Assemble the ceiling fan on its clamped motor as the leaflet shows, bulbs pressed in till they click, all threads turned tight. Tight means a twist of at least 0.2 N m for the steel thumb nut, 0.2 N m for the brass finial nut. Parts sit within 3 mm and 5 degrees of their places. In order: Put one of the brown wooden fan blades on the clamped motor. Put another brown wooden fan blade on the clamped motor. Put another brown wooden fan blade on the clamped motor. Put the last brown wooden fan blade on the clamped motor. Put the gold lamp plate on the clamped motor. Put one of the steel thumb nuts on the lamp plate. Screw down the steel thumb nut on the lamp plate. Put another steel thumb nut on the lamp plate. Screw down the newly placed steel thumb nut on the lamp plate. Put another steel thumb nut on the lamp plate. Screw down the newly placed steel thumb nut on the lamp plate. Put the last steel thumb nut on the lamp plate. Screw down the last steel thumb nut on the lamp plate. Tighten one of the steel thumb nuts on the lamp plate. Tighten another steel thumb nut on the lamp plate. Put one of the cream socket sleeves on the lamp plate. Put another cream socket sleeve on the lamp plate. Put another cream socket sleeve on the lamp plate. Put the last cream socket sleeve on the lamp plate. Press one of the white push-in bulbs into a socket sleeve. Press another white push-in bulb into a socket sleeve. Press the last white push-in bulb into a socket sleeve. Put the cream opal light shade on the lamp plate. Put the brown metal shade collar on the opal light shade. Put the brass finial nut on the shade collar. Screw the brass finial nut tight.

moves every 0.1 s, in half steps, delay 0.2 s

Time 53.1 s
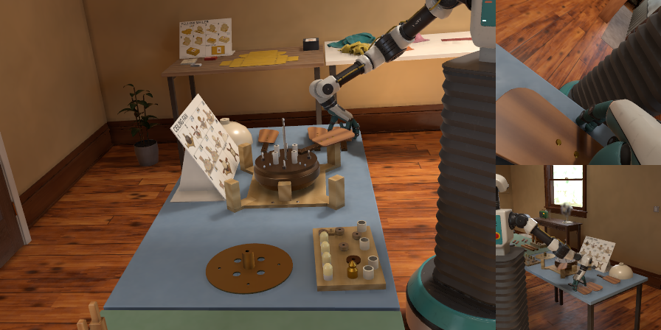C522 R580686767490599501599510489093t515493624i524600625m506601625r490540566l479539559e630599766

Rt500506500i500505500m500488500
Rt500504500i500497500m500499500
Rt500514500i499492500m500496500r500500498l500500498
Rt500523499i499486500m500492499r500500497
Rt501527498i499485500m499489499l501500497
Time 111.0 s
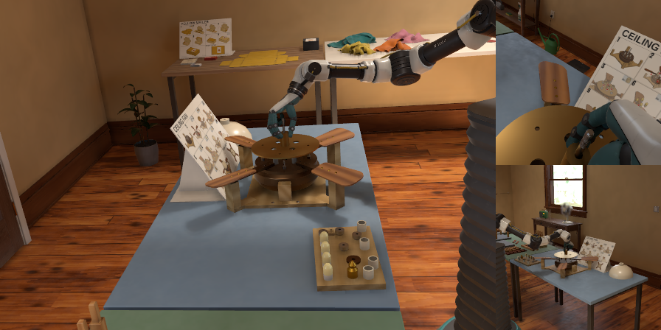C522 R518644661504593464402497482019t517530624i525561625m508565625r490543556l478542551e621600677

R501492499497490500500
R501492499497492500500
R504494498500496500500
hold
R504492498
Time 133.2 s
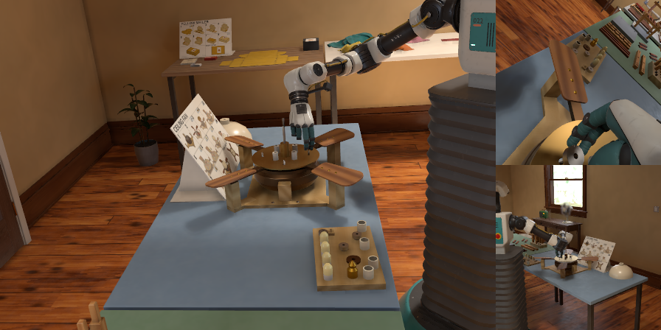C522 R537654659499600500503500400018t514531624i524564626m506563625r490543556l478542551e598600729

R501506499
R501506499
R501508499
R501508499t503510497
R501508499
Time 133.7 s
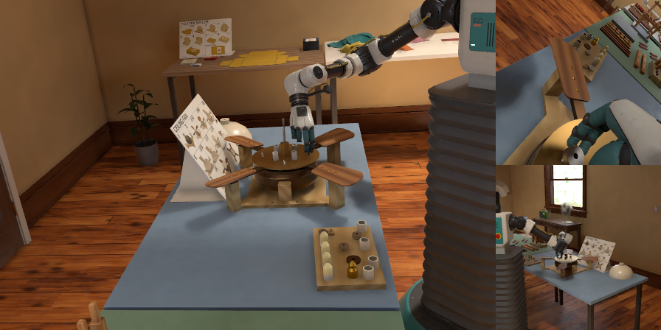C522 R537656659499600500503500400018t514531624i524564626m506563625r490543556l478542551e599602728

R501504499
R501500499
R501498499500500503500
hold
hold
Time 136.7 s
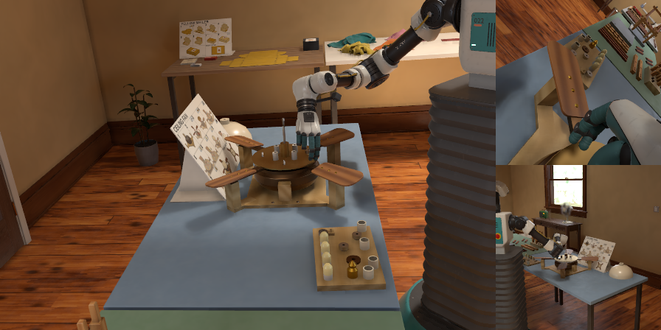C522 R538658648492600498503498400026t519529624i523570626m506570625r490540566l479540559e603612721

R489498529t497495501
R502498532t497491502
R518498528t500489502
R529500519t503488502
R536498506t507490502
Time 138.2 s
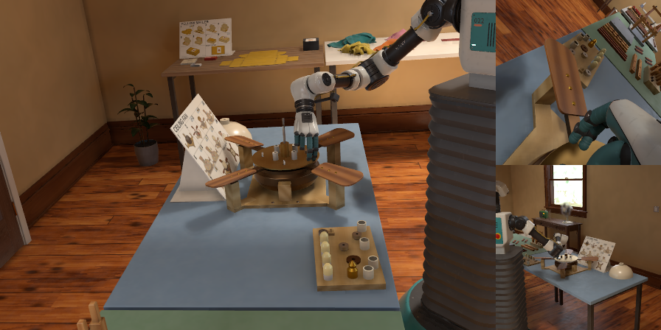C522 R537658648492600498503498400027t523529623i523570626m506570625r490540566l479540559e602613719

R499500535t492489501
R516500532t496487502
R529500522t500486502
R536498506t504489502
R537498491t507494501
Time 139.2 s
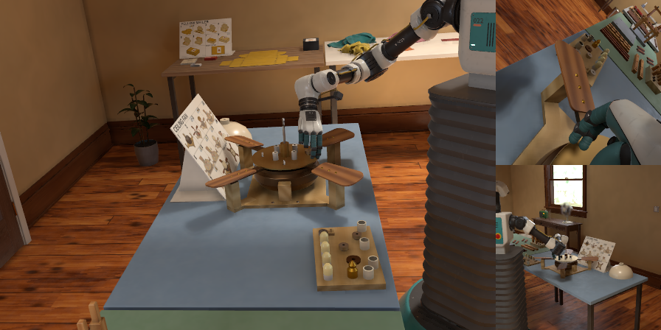C522 R541659652491600498503499400044t517511625i523570626m506570625r490540566l479540559e604607727

R469498489t495513499
R466498507t493508499
R474500522t491501499
R485498533t492497500
R502498535t493492501
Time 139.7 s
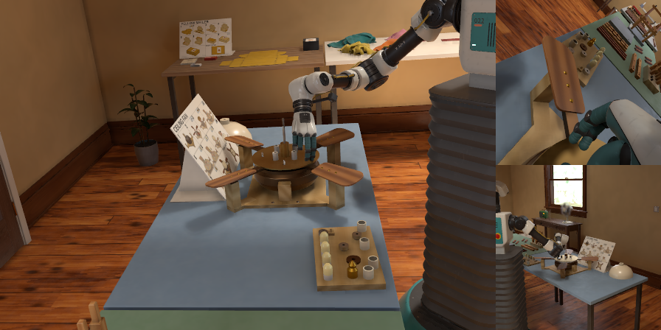C522 R535658649492600498503498400023t520532623i523570626m506570625r490540566l479540559e602613718

R516498532t497489502
R530498523t500488502
R537498508t504490501
R539498491t507494501
R531496477t509499501
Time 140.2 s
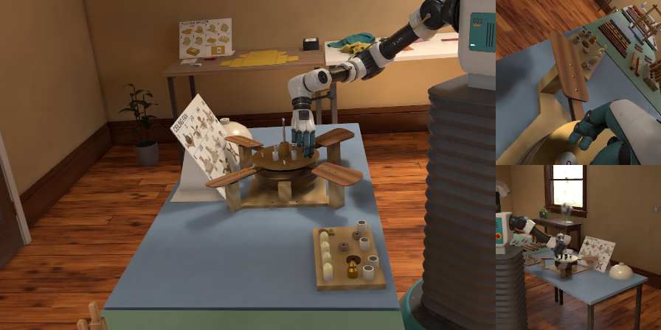C522 R536659656491600498503499400033t507522624i523570626m506570625r490540566l479540559e601605727

R520496467t508504500
R502498463t506507500
R486498465t503510499
R474498478t499508499
R466496492t496507499
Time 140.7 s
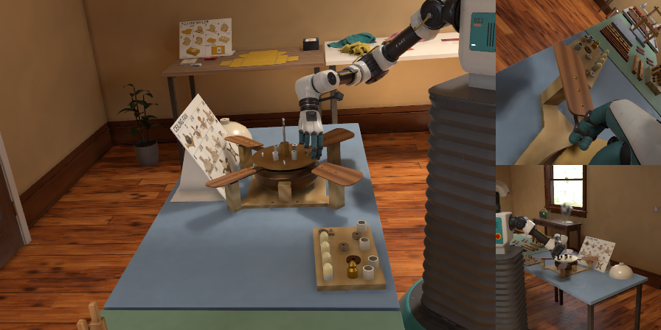C522 R541659650492600498503498400037t520518625i523570626m506570625r490540566l479540559e604609725

R466498509t494503500
R472498523t493499500
R487498534t493496501
R502498538t495493501
R521500533t498491502
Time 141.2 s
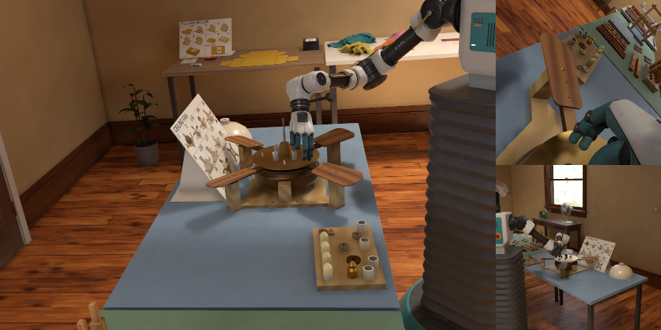C522 R533658650492600498503498400024t516531623i523570626m506570625r490540566l479540559e601612718

R532498525t501491501
R540498507t504493501
R539496491t506496501
R529496475t505500500
R516498466t504503500
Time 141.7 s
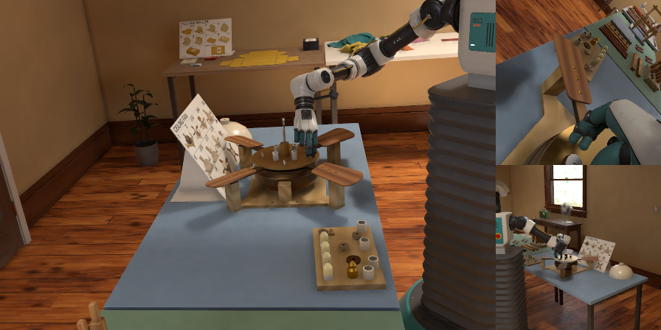C522 R539659656491600498503498400037t512519625i523570626m506570625r490540566l479540559e602603729

R498498465t502504500
R484498468t500505500
R473498479t499505499
R466498492t495506499
R463498509t493503499
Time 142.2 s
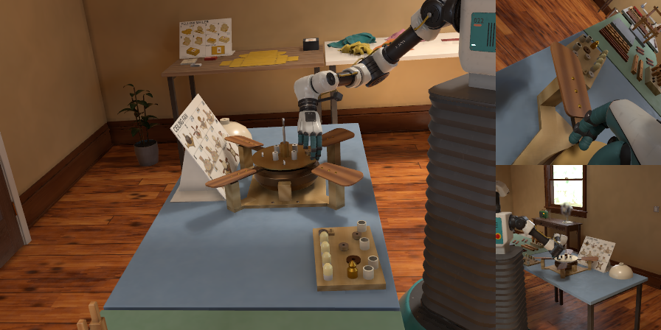C522 R540658649492600498503498400035t521521625i523570626m506570625r490540566l479540559e604611723

R472498523t492499500
R487498534t494496501
R502500538t496494501
R519498532t499494501
R529498522
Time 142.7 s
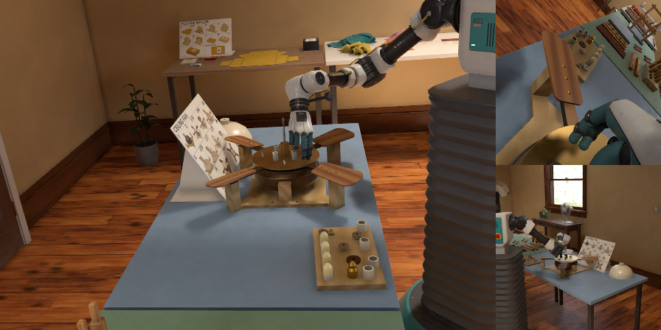C522 R533658653492600498503498400027t512528624i523570626m506570625r490540566l479540559e601611720

R524496509t504496501
Rt505499500
Rt504500500
Rt503501500
Rt502502500
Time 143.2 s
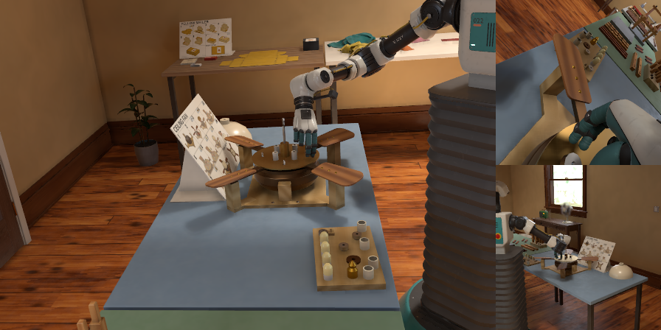C522 R537658657491600498503498400035t513520625i523570626m506570625r490540566l479540559e602603729

Rt502503500
Rt502504500
hold
Rt501504499
Rt501504499
Rt501505499
hold
R510498493
R522498488t501505499
R528496479t501506499
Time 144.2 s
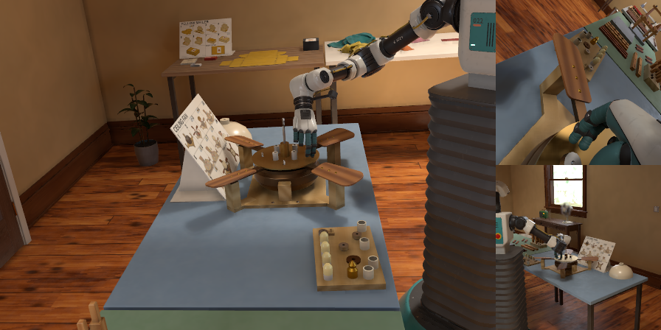C522 R537658657492600498503498400034t515521624i523570626m506570625r490540566l479540559e602603729

R522496468t502508499
R509496462t501509499
R492496462
R477498472
R468500484t499498500
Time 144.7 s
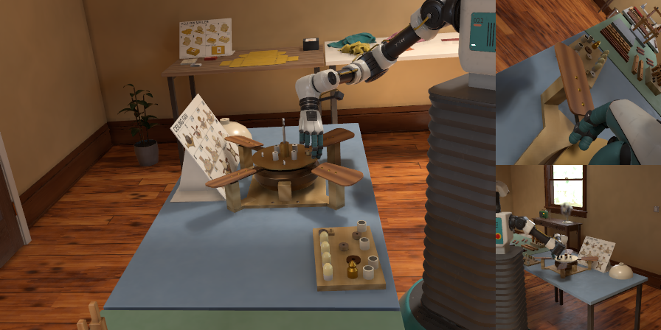C522 R541658651492600498503498400029t517526624i523570626m506570625r490540566l479540559e604608726

R469498501t499496501
R474496516t499495501
R482496527
R497498535t499494501
R512500534t500493501
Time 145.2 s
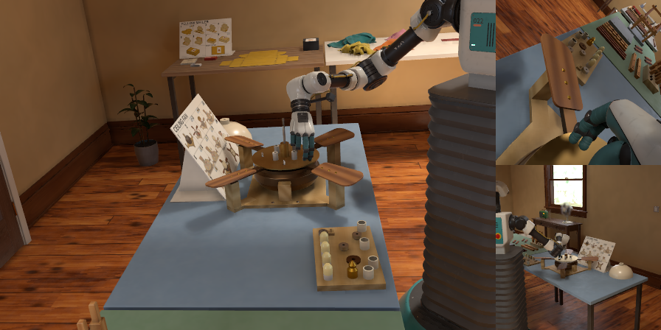C522 R534658650492600498503498400027t516529624i523570626m506570625r490540566l479540559e601613718

R526498528t501493501
R537498513t503494501
R541496498t505496500
R535496481t504500500
R523496470t503502500
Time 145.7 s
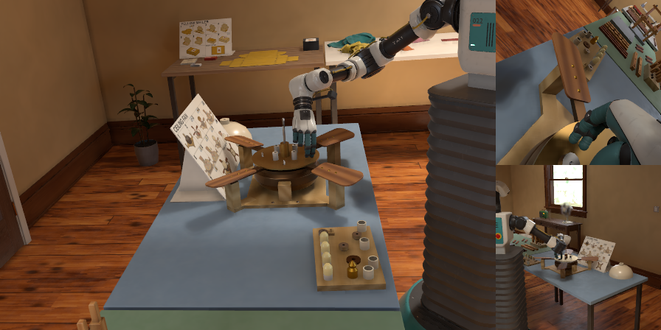C522 R538659656491600498503499400037t513518625i523570626m506570625r490540566l479540559e602604728

R506498464t502504500
R489498465t500504499
R477498472t498505499
R469498487t496504499
R465498502t494502500
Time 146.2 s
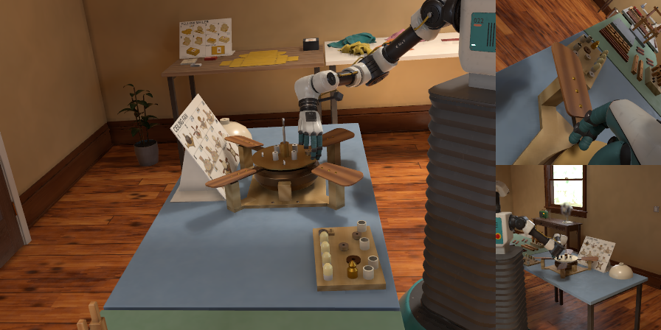C522 R540658649492600498503498400034t520521625i523570626m506570625r490540566l479540559e604610724

R471498516t495499500
R481498529t495497501
R495498537t497495501
R512498534
R526496525t501495501
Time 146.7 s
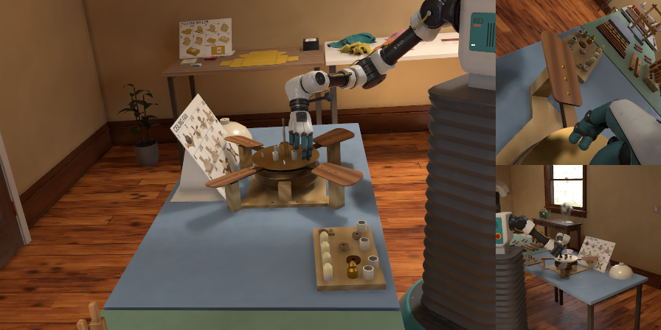C522 R533658652492600498503498400029t513527624i523570626m506570625r490540566l479540559e601611719

R527496518t502497500
R517496517t504499500
R505498515500486500500t504501500
R500498508499460501500t502502500
R501498501499440501500
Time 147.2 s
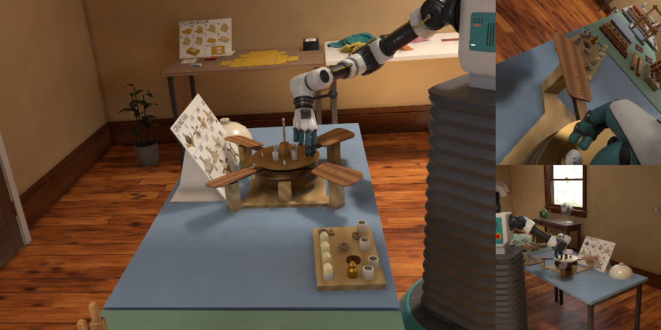C522 R537658658491600498504498400034t514521624i523570626m506570625r490540566l479540559e601602730

R501496499499434501500
R501496499499434501500
R501496499500434500500
R501496499500448500500
R503496497500472500500
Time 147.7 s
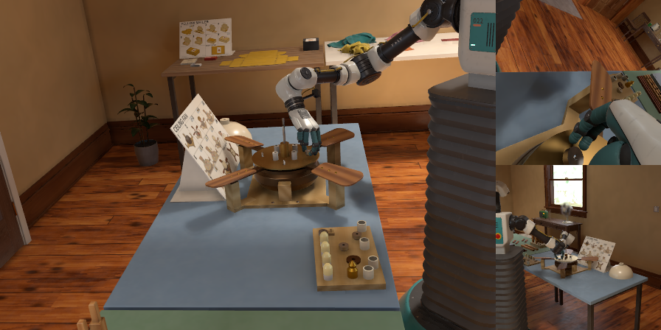C522 R537658659492599492554497416032t515523625i523570626m506570625r490540566l479540559e596608719

hold
hold
hold
hold
Rt500505500i500494500m500496501
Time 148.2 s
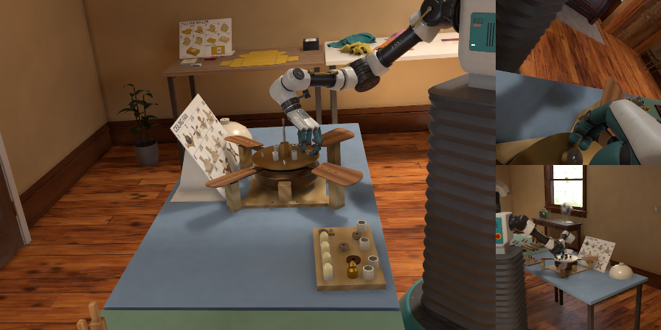C522 R537658659494599490569497427032t515523624i523570626m506570625r490540566l479540559e593611710

hold
Rt500505500i500494500m500495500
R503496500t500505500i500493500m500494500
Rt499500500i500494500m500494500
Rt500499500i500493500m500494500
Rt500507498i500495498m500497498
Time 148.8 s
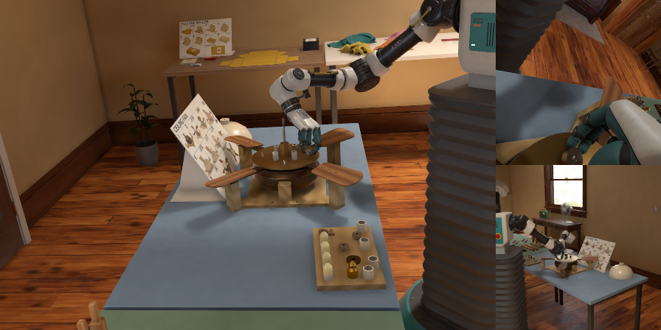C522 R537658659494599491568497427022t515527625i524563626m506565626r490540566l479540559e593611710

Rt502520494i498491496m500493496r500500498l500500498
Rt503531489i497487494m499489494r500500497
Rt503533487i497484494m499486494l500500497
R501496499500504500500t503531488r500500497
R501496499500518500500r500500497l501501498
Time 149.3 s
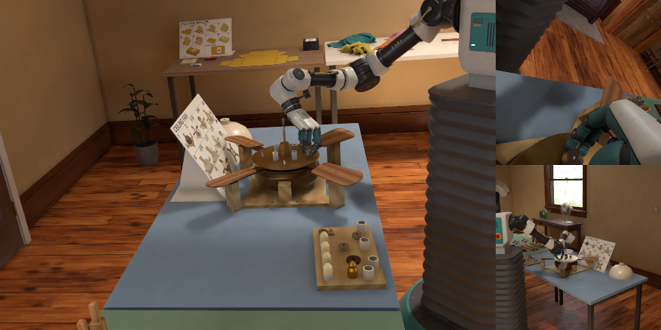C522 R537658659494599491568497427017t516529624i524560626m506562625r490540564l479540558e593611710

R503496497500534500500m500486493l501501498
R504496498500542500500r500500497l500501498
R501496499500544500500
R501496499500544500500m499485493r500501497l500500498
R501496499500542500500
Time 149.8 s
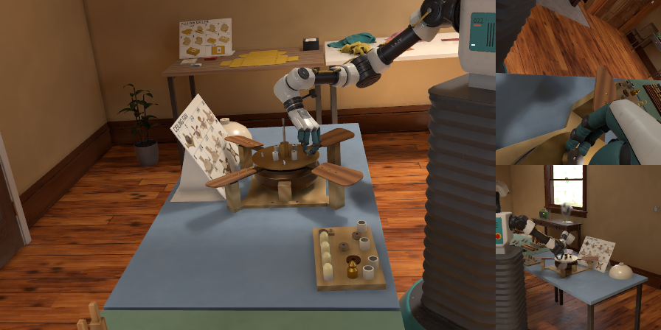C522 R538658659493599492552497415016t514530624i524559626m507562625r490540560l479541554e596609717

R501496499499542501500t506530488l500501498
R501496499500544503500r499501499l500501498
R501496499501544501500
R500496497500544500500
R499496499500544500500t508530487r500501499
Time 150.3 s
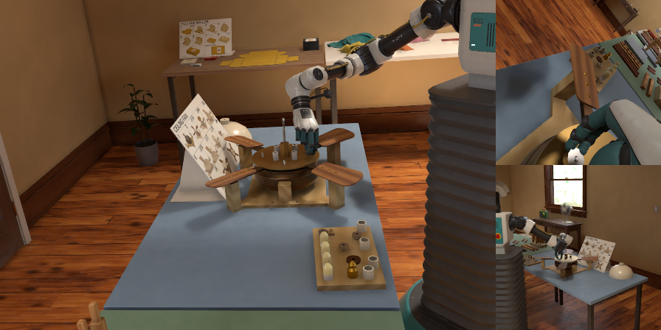C522 R538658659490599496516497401016t513530624i524559625m507563625r490541557l478542552e600601729

R501496499501544501500
R500496497501544501500
R500496497500544500500t509530488m498483492r500501499
R499496499500544500500
R499496499500544500500
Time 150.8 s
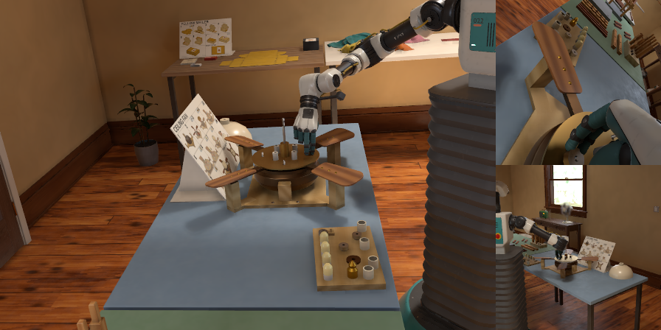C522 R538658658489599500477498403015t513531624i524559625m507563626r490542556l478542551e604597736

R501496499501534501500
R500496497501522501500
R500496497501516501500t511529488i496484493
R499496499500516500500
R499496499500516500500
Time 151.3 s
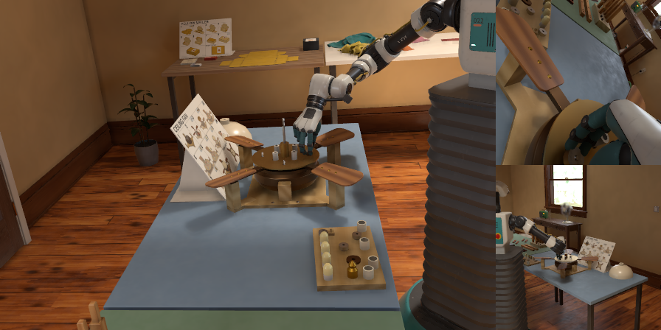C522 R538658658490599503449497414014t512531624i525559626m505563625r490543556l478542551e610603735

R499496499500516500500
hold
hold
Rt513529487
hold
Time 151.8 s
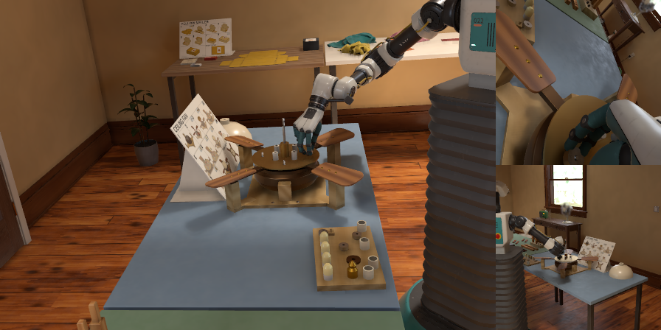C522 R538658658490599504439497421014t512531624i526558625m505562625r490543556l478542551e612607734

R501498499500500500500
hold
Rt512529488i495484493
hold
Rt511525491i495485494m500486494
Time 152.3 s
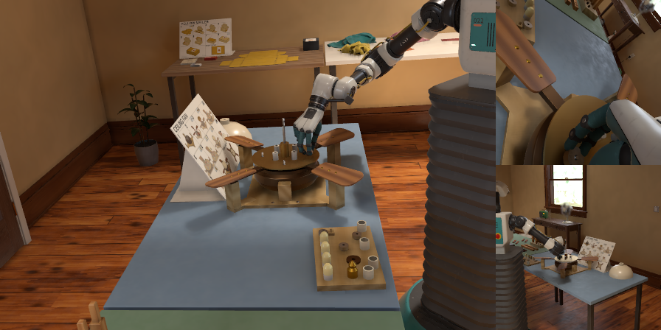C522 R538658658490599503439497421014t514531624i526558625m505562625r490543556l478542551e612606734

Rt505511497i498494498m500494498
Rt500499500i500501500m500501500
Rt500498500i501503500m500503500
Rt501496500i500505500m500504500
Rt502492500i501512500m501509500r500499504l500499503
Ri498512500m501507500
Rt501497500i498508500m501503500r500498507l501498506
R501496496i498501500m501499500l500499504
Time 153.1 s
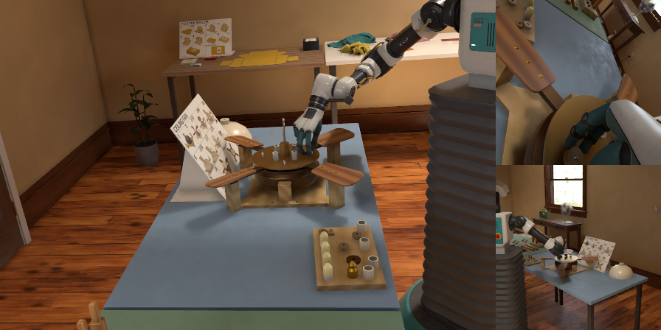C522 R538658659490599504439497421025t514526624i526564625m505568626r490543556l478541551e612606734

R501476490i499498500r500500503l500500503
R501454484501498501500r500500502l500500502
R500456459501492501500r500500502
R501476429500486497500
R503490404498480496500r500500502l501500501
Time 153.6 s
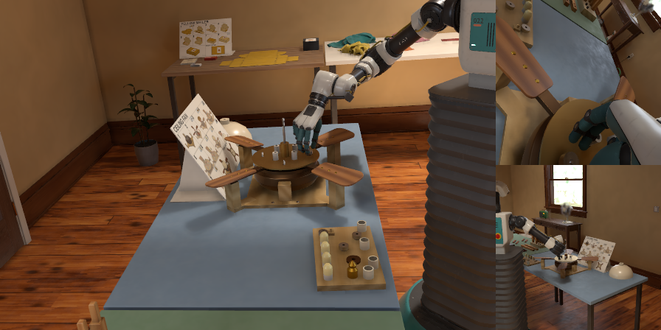C522 R538654657490599504439497421033t515523624i524570625m506571626r490541563l478540557e610604735

R503496390500476497500r500499501
R503502378500474497500
R502508373500472494500
R501512374501472493500l500499501
R500516373501472493500
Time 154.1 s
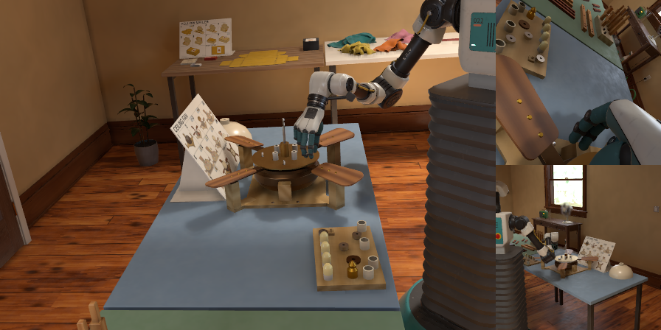C522 R538652633492600502454498411032t515523624i524570625m506570626r490540566l479540559e611629700

R500520373500474494500
R501522374500478497500
R501526377500482497500
R501526380500486497500
R501528383499488499500
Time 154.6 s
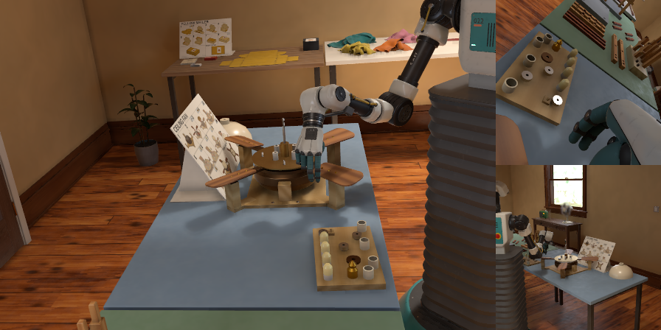C522 R537657600498600501476501403032t515523624i524570625m506570626r490540566l479539560e609629660

R500526392497490500500
R501526412497492500500
R500530439
R501530465499500501500
R501520487
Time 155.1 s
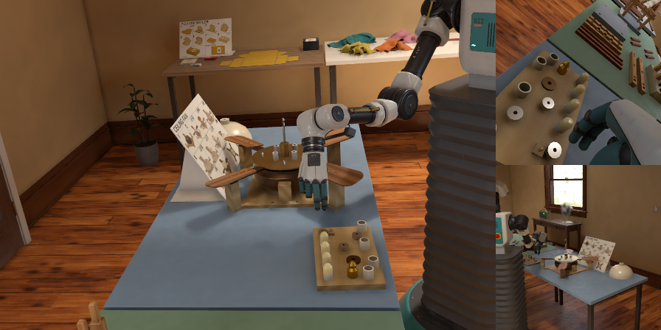C522 R537665571501600501488501401032t515523624i524570625m506571626r490540566l479539560e605616636

hold
hold
hold
hold
hold
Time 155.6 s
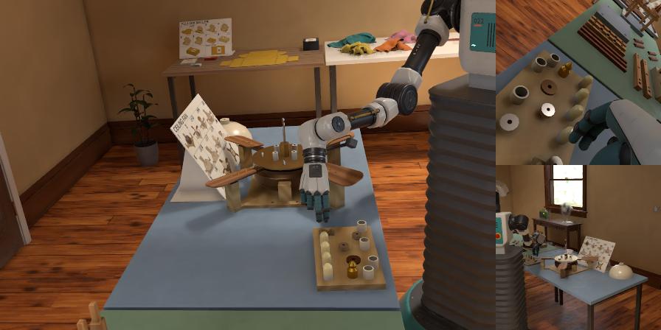C522 R537670566500600500489500401032t515523624i524570625m506571626r490540566l479539560e603613633

hold
R501496501
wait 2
R502496504
R491494521
R480492542
R470488560
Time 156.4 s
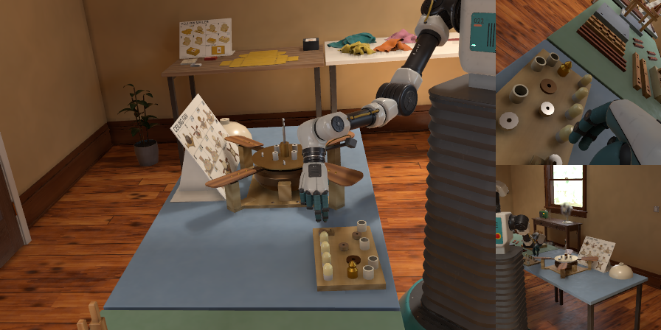C522 R537670567500600500488500401032t515523624i524570625m506571626r490540566l479539560e603613633

R465488572
R466486567
R473490557500498500500
R487492531
R496494510
